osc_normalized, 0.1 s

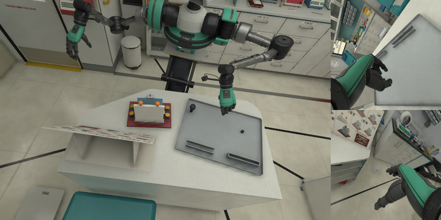R 399 -521 222, -1 0 -100, 98 -20 -1, 96, tips 15 -12 123, 21 106 124, 4 106 125, -13 107 122, -28 104 102. L 465 301 124, -7 28 -96, -98 -20 1, 14, tips 16 -26 124, 15 -67 126, 7 -43 74, -10 -40 66, -22 -39 59. Base. Camera 1055 84 868, -55 -9 -83, -27 96 8

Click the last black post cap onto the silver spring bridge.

[0.000, 0.000, 0.000, 0.000, 0.000, 0.000, -1.00, 0.000, 0.000, 0.000, 0.000, 0.000, 0.000, 0.000, 0.000, 0.000, 0.000, 0.000, 0.000, 0.000, 0.000, 0.000, 0.021, 0.160, -0.054, 0.006, -0.008, 0.012, 0.70, 0.000, 0.000, 0.000, 0.000, 0.000, 0.000, 0.000, 0.000, 0.000, 0.000, 0.000, 0.000, 0.000, 0.000, 0.000, 0.000, 0.000, 0.000]
